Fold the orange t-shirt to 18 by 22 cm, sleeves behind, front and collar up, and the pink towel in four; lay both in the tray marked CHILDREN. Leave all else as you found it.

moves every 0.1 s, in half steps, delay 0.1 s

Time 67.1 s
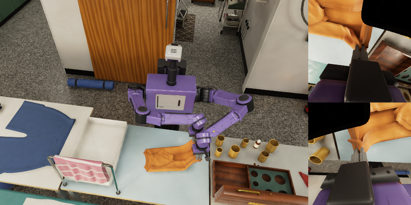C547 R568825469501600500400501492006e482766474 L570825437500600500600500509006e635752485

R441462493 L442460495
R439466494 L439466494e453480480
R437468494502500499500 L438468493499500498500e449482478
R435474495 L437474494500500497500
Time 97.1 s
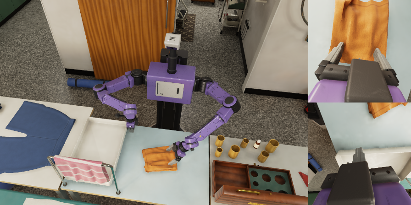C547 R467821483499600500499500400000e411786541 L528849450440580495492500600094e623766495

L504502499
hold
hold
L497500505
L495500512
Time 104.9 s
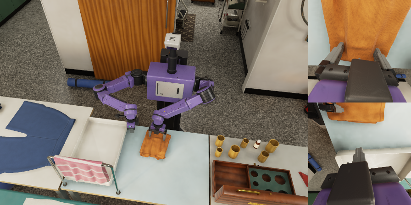C547 R467821482499600500499500400000e411786541 L509850491498600492403500526094e579748499

L480502541501486502500e474492512
L480502541501490502500e475496511
L480502541e477498510
L480502541e475498511
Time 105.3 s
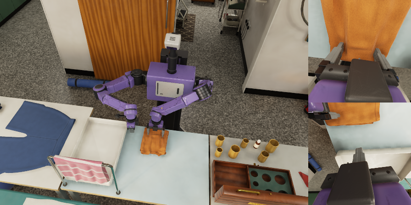C547 R467821482499600500499500400000e411786541 L506850498499600492401500516094e575746502

L479502542e477498510
L479502542e480506504
L480502538e483508502
L482502534e484508500
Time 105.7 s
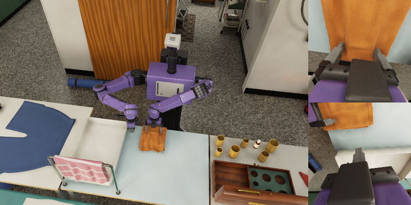C547 R467821482499600500499500400000e411786541 L503850505499600492401500515094e571745504

L485502526
L489502520
L492500512
hold
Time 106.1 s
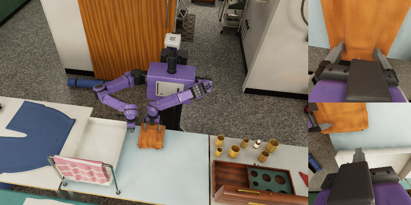C547 R467821482499600500499500400000e411786541 L501851510499600492401500515094e568745505

hold
L497502503
hold
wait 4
R502500499497500500540 L497490500500500500493
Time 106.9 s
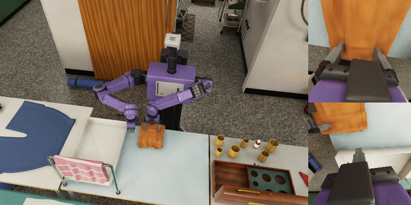C547 R467821482499600500499500400000e411786541 L501850510499600492401500515094e568745505

R502500499497502500540 L500476500
R502500496493502501540 L500456497501500502493
R503500495490504501532 L505442496e534480502
R509500492487506501500 L511428491501506502493e543478500
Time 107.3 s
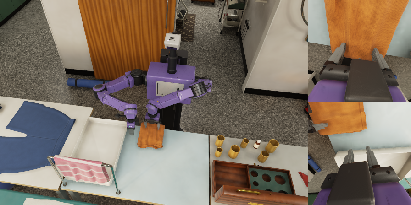C547 R467821482499600498498498400055e411786541 L501846510499600492401500515082e569744506

R512502492484506500500 L514424488502514499500e548480498
R511502491486506502500 L517434486502528499493e549488492
R509504492487504501500 L518448484500538497500e546500486
R509504492490504501500 L518464484500546497493
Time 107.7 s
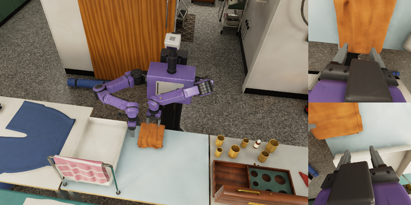C547 R469821480498599489495488401060e410787541 L503833508498600493404500528068e579740505

R509504495492504499500 L518472484502548496500
R509504495493504501500 L517478486503548497500
R507502496493502501500 L517482486503548497500
R507504496493502501500 L517484486502548499500e533522480
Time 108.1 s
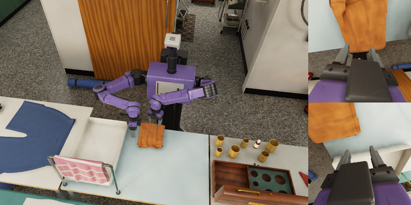C547 R471822479498599484493484402060e411788541 L506829505497600495415501553061e585742501

R507502496493502501500 L517486486500550497500e530524479
R507504496494502500500 L518488484500550497500e528526481
R507504496494502500500 L518490484500548497500e528524484
R507504496494502500500 L518492484500548497500e527524485
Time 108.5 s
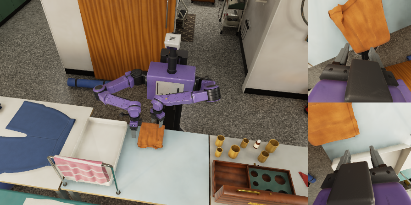C547 R472822478497598480491480402060e411789541 L509827503497600496435501576061e590746498

R507502496494502500500 L520492483502548499500
R509502495494502500500 L520492483503548497500
R509504495493502501500 L523494480503548497500
R509504495493502501500 L523494478502548496500
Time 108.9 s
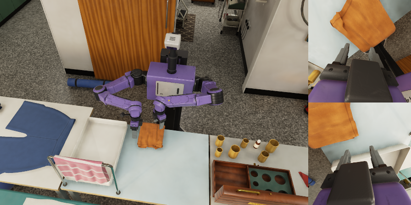C547 R473823478497597477490477403060e411789541 L512826500497600498455501589061e594750496

R510504496493502501500 L524496476500548497500e529528488
R510504496494502500500 L529496475500548497500e532530488
R512506495493504501500 L532498472502550499500e535532488
R513506494493504501500 L538498467502550499500e539532490
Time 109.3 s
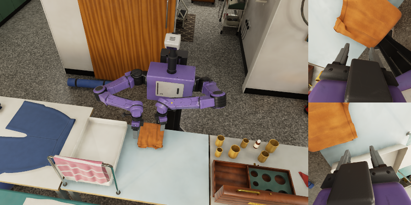C547 R475824477496596473489473404060e411790540 L517825496498600499486501599061e601755494

R516508494490504501500 L544500462500548497500e542530493
R516508494492504499500 L547502459500538497500e544528496
R516508494492502499500 L545502461500528497500e543522500
R512506495493502501500 L539504466502518499500e535518501
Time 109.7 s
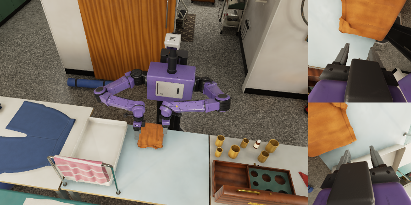C547 R477825476495595468487468406060e412791539 L524825489499600500511500599061e608760493

R510504496 L530502474e527510503
R506502498496502501500 L518502484e517508501
hold
hold
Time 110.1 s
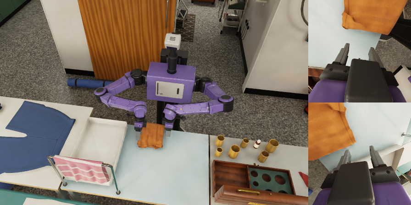C547 R479825475495594466486466407060e413792538 L528825485499600501515500599061e612762493

hold
B499500500
B493500498
B481500495
B468500492
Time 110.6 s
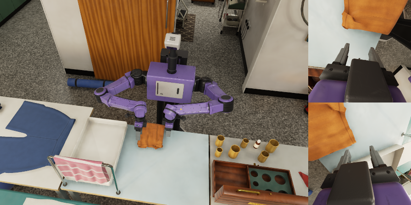C547 R478826476494594466486466407060e413792542 L528826487500600501515499599061e612762496

B455500490
B445501487
B439501485
B436501485
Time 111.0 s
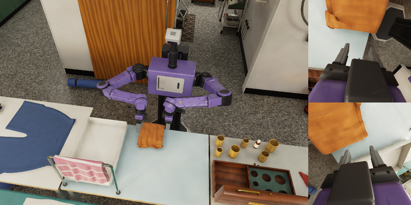C547 R478826498493594466483466408060e415792568 L528825507500600501518500598061e612762514

B436501487
B439501486
B445501488
B454500490
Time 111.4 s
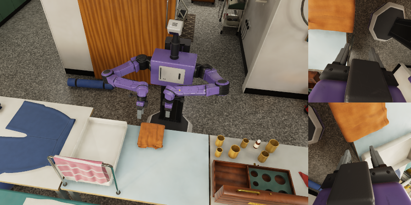C547 R480825527492594466479465409060e419792598 L530825533500600500522500598061e614762536

B466500494
B480500496
hold
hold
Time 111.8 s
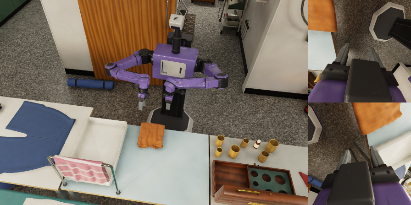C547 R481825540491594466477465409060e421792609 L531825546500600500524500597061e615762545

hold
hold
hold
hold
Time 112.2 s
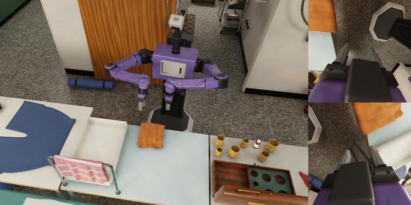C547 R481826539491594467477466409060e421792608 L531825545500600501524500597061e615762544

hold
hold
hold
hold
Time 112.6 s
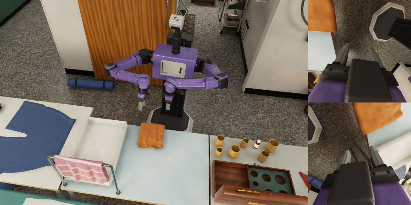C547 R481826539491594467477465409060e421792608 L531825545500600500524500597061e615762544

R503506500496500501500 L497506497493500501500
R504514499489500502500 L493514492486500502500
R509522498481498503500 L490522488477498504500
R511528498476498505500 L486528483468498506500
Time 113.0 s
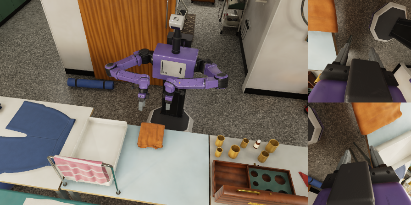C547 R481826539491593464478463410060e421792609 L531826544499600497524503597061e615762544

R514534498471498506500 L483534480460498508500
R517538498466498506500 L482538479455498510500e480504496
R516540497464496507500 L480538477453498509500e475504495
R516538497463496506500 L480538477453498509500e469504495
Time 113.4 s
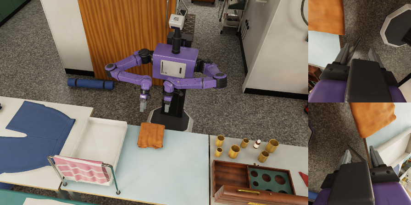C547 R483833538488584448480446418060e420798612 L528832541495596473522527594061e611762544

R515536495463496506500 L482536479451498511500e461502497
R515534495463496506500 L482534479451498511500e451504498
R515532495463496506500 L483532480450498509500e445504498
R513530494464496507500 L483530480450498509500e438506498
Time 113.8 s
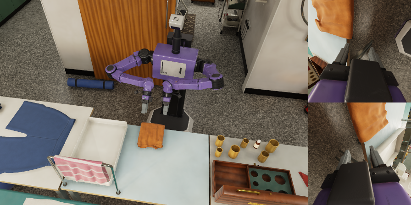C547 R486838538486573433484431429060e420803615 L525838537491586451518550584061e606762544

R512528492463498506500 L484530482450498509500
R512528492461498507500 L484528482453498509500
R512526492461498507500e509538513 L486526483453498509500
R515524493464496507500e510528505 L487524482453498509500
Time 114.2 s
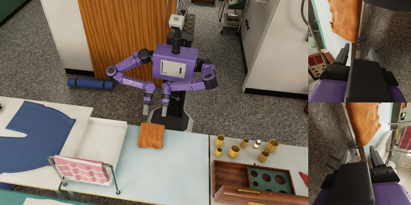C547 R488844536484554417488416448060e421810618 L522844534487566426513575564061e592764544

R519518494470496505500e507480468 L490520485458498507500
R510514494474496504500e505422432 L492516488466498506500
R505510493477498504500e511394411 L495512491471498506500
R498512491478500506500e527392405 L496512493471498506500
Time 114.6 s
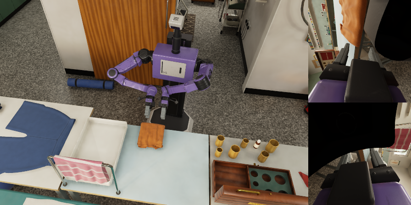C547 R491847535485537408492407463060e422803610 L520847531486546412509589545061e581768546

R498516491476500505500e548408403 L494512490466498506500
R498516489471498506500e559430409 L491514489461498507500
R498514489470498508500e561458423 L491514489460498506500
R501512489474498507500e554484443 L492512491464498507500
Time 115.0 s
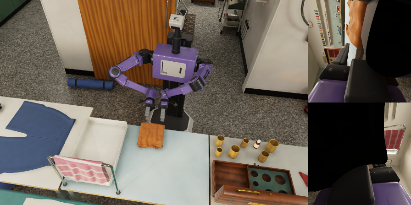C547 R490849534485522404496402478060e431790595 L519849529485527405505596526061e572774548

R502508493480498504500e541498462 L495508494471498506500
R505506496486500502500e524504476 L496504495480500504500
R503504500491500502500 L499504498489500502500
hold
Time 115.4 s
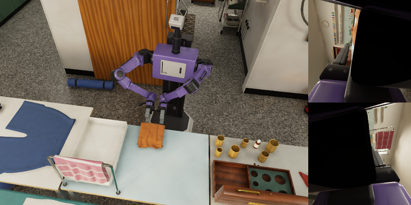C547 R491851532486510402498400490060e436790589 L518851528485510402501599510061e567779550

R500500500
hold
hold
R500500494e506494495 L499500496
R498502489e512488490 L499500490
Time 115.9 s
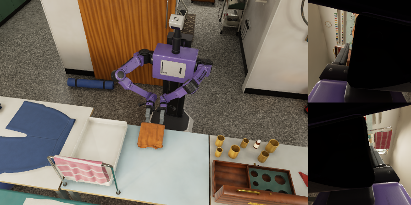C547 R491851532485509401499400491060e436790589 L518851528485509402501600509061e566780550

R497502481e520480483 L497500481
R496502474e521476482 L496500474
R497500469502500499500e525470481 L495500467
R495500464e534464475 L495500464
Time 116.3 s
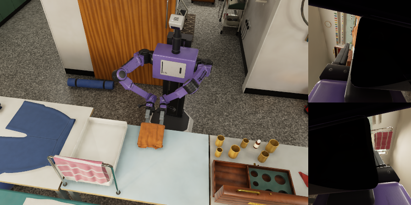C547 R490851528485509401499400491060e440786586 L517851524485509402501600509061e567779550

R496502461e540462473 L496502461
R494502463e541462475 L497502463
R495502464e537468479 L497502466
R495500470e531472484 L496500471
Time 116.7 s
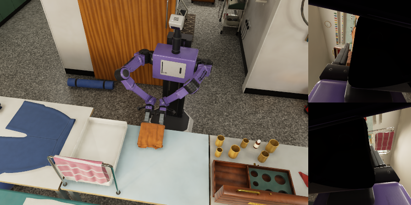C547 R489852523486509401498400491060e445781583 L516852518486509401501600509061e568779549

R496500477e528478486 L496500477499500498500
R497500484e525482489 L496500483
R499500490
hold
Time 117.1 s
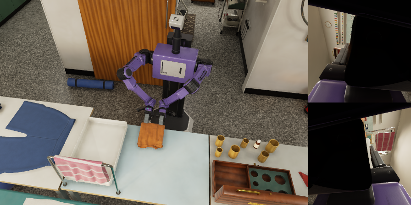C547 R489852519486509401498400491060e450777580 L516852515486509401502600509061e568778549

hold
R500500500
hold
L502500499
R500500500500500500496 L502500499500500500496
hold
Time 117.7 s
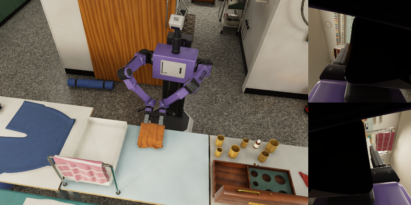C547 R488852518485509402498400491060e451777580 L516852514486509401502600509061e568778549

R500500500500500500496 L500500500500500500496
hold
R500500500500500500496 L500500500500500500496
hold
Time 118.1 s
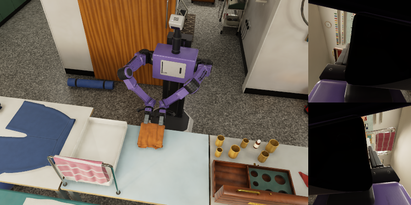C547 R488852518485509402498400491052e451777580 L516852514486509401502600509053e568778549

R500500500500500500496 L500500500500500500496
hold
R500500500500500500496 L500498500500500500496
hold
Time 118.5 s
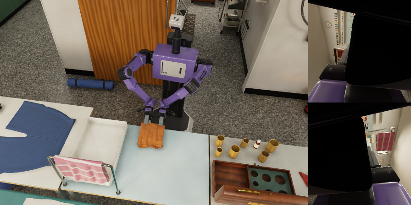C547 R488852518485509402498400491044e451777580 L516852514486509401502600509045e568778549

R501498502500500500496 L501500502500500500496
L501500502
R500498500500500500496 L500500500500500500496
R500500500
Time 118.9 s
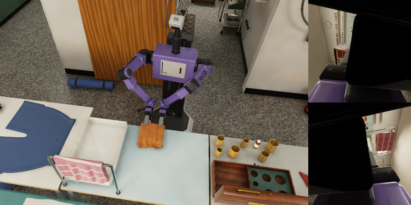C547 R489852518485509402498400491032e451776580 L516852514486509401502600509033e568778549

R500500500500500500496 L500500500500500500496
hold
R500500500500500500496 L500500500500500500496
hold
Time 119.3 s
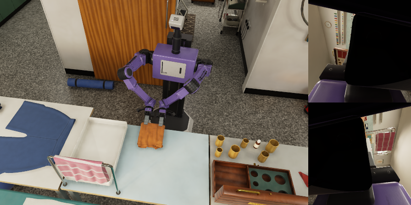C547 R488852518485509402498400491024e451776580 L516852514486509401502600509025e568778549

R500500500500500500496 L500500500500500500496
hold
R500500500500500500496 L500500500500500500496
hold
